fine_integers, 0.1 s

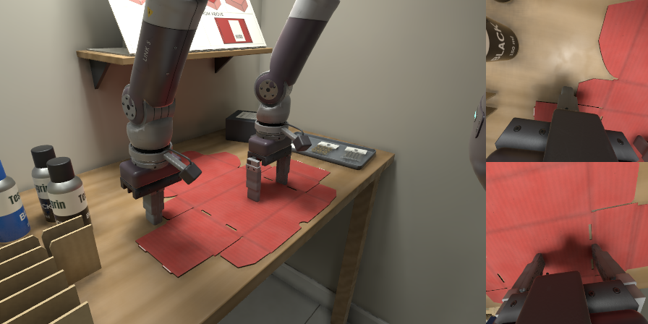R 482 -42 15, 0 0 -100, 0 -100 0, 94. L 572 199 14, 13 0 -99, 0 -100 0, 0. Base. Camera 130 446 347, 60 -68 -41, -75 -67 2
48171,-4168,1491,31408,-14,-60,9381,57238,19905,1365,-31344,40,-1980,0,0,0,0

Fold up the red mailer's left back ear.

48183,-4180,849,31390,-31,-134,9400,57268,19897,1006,-31351,45,-1983,0,7,-3,0
